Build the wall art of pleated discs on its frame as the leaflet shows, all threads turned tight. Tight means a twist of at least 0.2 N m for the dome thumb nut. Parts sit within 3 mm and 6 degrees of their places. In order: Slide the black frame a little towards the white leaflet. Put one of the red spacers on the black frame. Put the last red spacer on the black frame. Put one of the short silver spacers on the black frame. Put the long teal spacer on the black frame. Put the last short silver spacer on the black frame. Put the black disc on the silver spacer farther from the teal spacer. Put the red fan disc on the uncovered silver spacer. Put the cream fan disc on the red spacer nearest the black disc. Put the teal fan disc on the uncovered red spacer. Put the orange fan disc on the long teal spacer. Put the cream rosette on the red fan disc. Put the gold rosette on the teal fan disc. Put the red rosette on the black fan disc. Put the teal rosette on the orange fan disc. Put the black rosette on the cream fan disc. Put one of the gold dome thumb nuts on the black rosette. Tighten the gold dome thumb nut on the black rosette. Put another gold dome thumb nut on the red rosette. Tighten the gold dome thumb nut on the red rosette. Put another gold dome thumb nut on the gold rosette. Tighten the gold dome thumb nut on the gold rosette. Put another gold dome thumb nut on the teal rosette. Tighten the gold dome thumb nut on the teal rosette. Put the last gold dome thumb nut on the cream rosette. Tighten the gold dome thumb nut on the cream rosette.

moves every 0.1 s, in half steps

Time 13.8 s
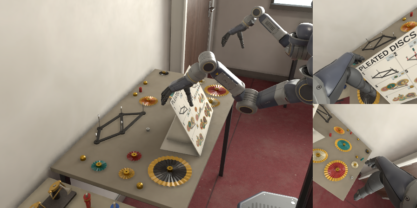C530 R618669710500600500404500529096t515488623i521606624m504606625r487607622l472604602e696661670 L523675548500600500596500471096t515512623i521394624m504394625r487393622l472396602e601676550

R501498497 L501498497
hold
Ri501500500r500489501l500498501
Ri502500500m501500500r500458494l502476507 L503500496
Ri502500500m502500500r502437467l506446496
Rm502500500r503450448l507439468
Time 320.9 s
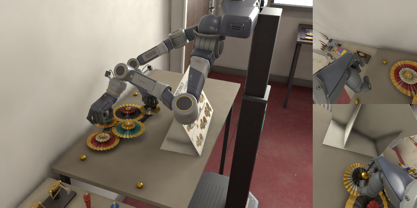C530 R491721621500600500569500428019t517523606i517571608m507544574r490541565l479539559e532645673 L442687527501600500584499555019t516477607i517429608m506457574r490460566l479461559e525650494

hold
Rr500500501
Rt500503500i500497500
Rt501511500i502489500
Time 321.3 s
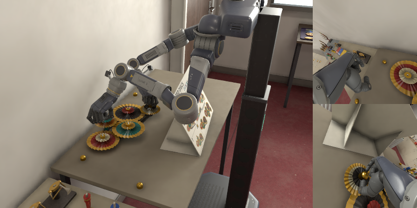C530 R491722621500600500569500427017t517524607i517569608m507544574r490540566l479539560e532645673 L442687528501600500584499555019t516477607i517429608m506457574r490460566l479461559e525650494

R501500502500504500500t500502499i500498499
R501500502500506500500t500504498i500497498m500500498r500500498l500500498
R501500502500506500500t501505497i501496497m500500497r500500497
R503498501t501506498i501494498m500500497l501500497
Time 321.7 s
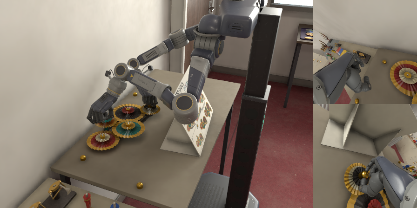C530 R491722621500600500566500425011t517528605i518566607m507544571r490540564l479539558e532645673 L442687528501600500584499555019t516477607i517429608m506457574r490460566l479461559e525650494

R503498501500510500500t501507498i501493498m500500497r500500497
R502498503501542502500m500500497r500500497l501500498e524506544
R502498503499580503500i501493498m500500497r500500497l500500498
R503500505498598501500m500500497r500500497l500500498e566522586
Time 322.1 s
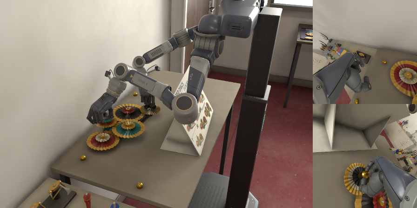C530 R490722622499600500530501405011t517528606i518565607m507544568r490540561l479539555e539647683 L442687527501600500584499555019t516477607i517429608m506457574r490460566l479461559e525650494

R501500504499600498500i501493497m500500497l500500498
R502500503500592500500t501507498m500500497r500501497l500501498
R502500503500584500500e545498547
R502500503500578500500m500501498l500501498
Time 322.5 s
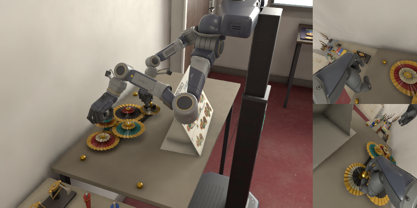C530 R491722622500600501464501407011t517529606i518565607m507544565r491541558l479540553e551649697 L442687528501600500584499555019t516477607i517429608m506457574r490460566l479461559e525650494

R504500502498572501500e530506521
R504500502497568499500m500501498r499501499l500501499e544538505
R503500501497568499500
R503498501500552500500
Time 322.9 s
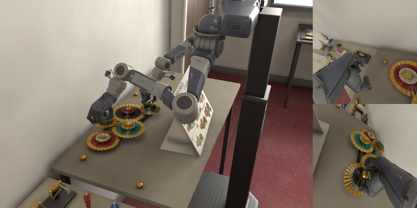C530 R491722623500600500427500432012t517529606i518565607m507545563r490541557l478541551e560655699 L442687528501600500584499555019t516477607i517429608m506457574r490460566l479461559e525650494

Rr500502499
hold
hold
hold
Rt501504499i501497499
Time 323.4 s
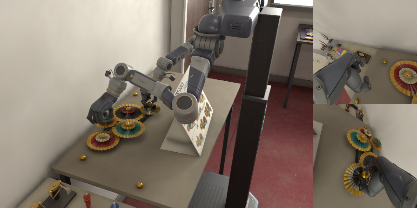C530 R491722623500600500420500440012t517528607i518565607m507545562r490543556l478542551e562658697 L442687528501600500584499555019t516477607i517429608m506457574r490460566l479461559e525650494

R500500500500492500500t500499500i500501500
R502500499500468500500t500498500i500502500
R502500499500446500500t499497500i499503500
R498500501500436500500t499496500i499504500
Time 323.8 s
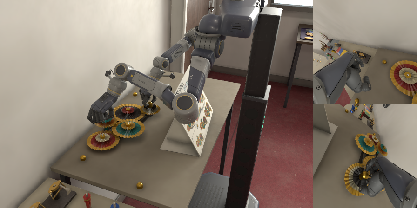C530 R491722622500600500436500423015t517526607i517567608m507545562r490543556l478542551e556651700 L442687528501600500584500555019t516477607i517429608m506457574r490460566l479461559e525650494

R498498501500434500500
R502496499500430500500t500498500m500499504r500499502l500499502
R505498497500422500500m500499506r500498506l500499503
R505498497498412501500t501500500m500500506r500499504l500499503
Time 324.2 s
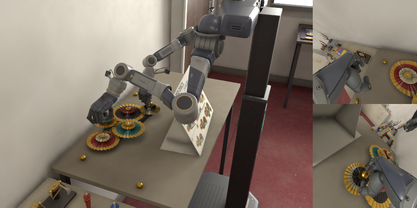C530 R490722622500600501492501400019t516523607i517570608m507544567r490541560l478541554e549649695 L442687528501600500584500555019t516477607i517429608m506457574r490460566l479461559e525650494

R505498497498402501500m500500506r500497504l501497503e434488433
R503500498500396500500m500500506r500498504l501498503
R503498498501394502500l501499503
R506498498500422500500
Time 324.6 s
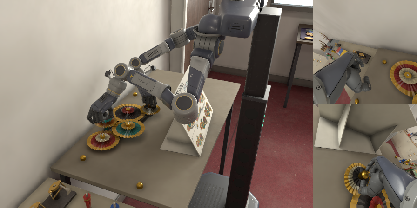C530 R491721621500600500563500422019t517523607i517570608m507544573r490539564l479538557e534645677 L442687527501600500584499555019t516477607i517429608m506457574r490460566l479461559e525650494

R503496501500466500500r500500502l500500502
Rr500501501
Rr500501501
Rl500501501
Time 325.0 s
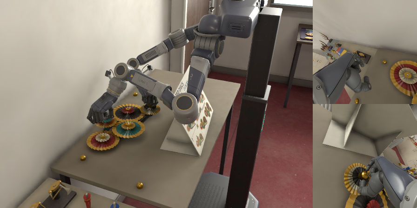C530 R491721621500600500569500428019t517523607i517570608m507544574r490540565l479538559e532644673 L442687528501600500584500555019t516477607i517429608m506457574r490460566l479461559e525650494

R503500501
Rt501505500i501495500
R506500501500502500500t501509500i501494500
R506502501500504500500t500503499i500497499l500500499
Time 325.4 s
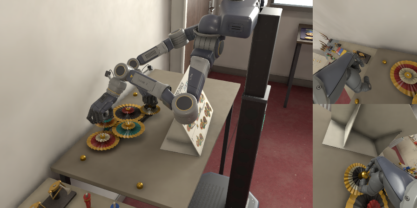C530 R491722621500600500568500427012t517528607i518566608m507544574r490540566l478539560e532645673 L442687527501600500584499555019t516477607i517429608m506457574r490460566l479461559e525650494

R504502502500506500500t500504498i500497498m500500497r500500497l501500497
R504500502500506500500t501506497i501495497
R504498502500506500500t501506498m500500497r500500497l501501497
R503498501500514500500t501507498i501494498m500500497r500500497l501500498e506500513
